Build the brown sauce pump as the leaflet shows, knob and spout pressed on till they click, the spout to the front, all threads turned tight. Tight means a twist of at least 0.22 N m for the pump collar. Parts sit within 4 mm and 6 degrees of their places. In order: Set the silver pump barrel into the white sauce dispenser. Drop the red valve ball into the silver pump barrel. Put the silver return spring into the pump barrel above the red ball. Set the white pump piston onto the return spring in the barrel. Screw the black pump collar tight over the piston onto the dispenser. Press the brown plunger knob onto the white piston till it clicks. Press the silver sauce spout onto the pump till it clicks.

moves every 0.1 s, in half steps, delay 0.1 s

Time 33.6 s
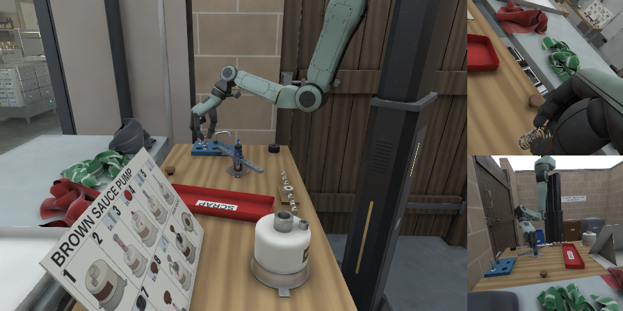C523 R474596532500600501407500463014t520538649i531571649m508571651r486552567e574553506

R517478400
R516480402
R517480403
R520480403
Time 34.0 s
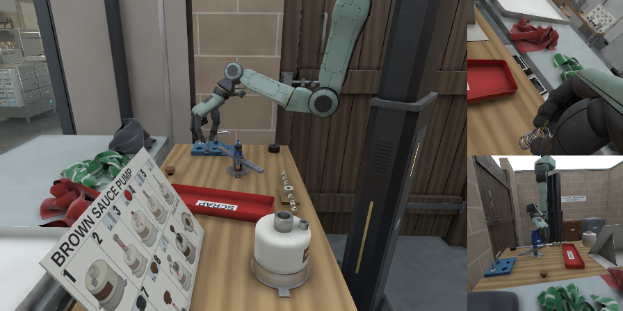C523 R477591510500600501407500463014t520538649i531571649m508571651r486552567e583554499

R521480401
R523482402
R523482402
R524482404
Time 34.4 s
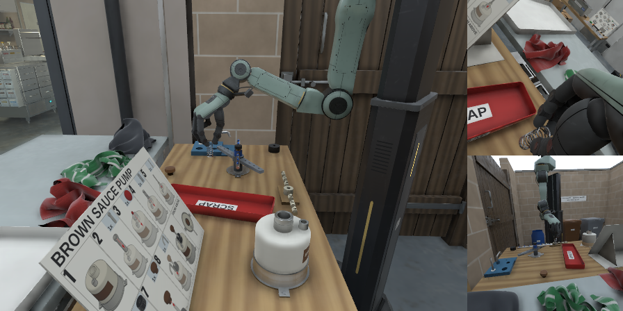C523 R482587488500600501407500463014t520538649i531571649m508571651r486552567e590555496

R524482404
R527484403
R527484403t499511497i499497499m500492496
R529484404
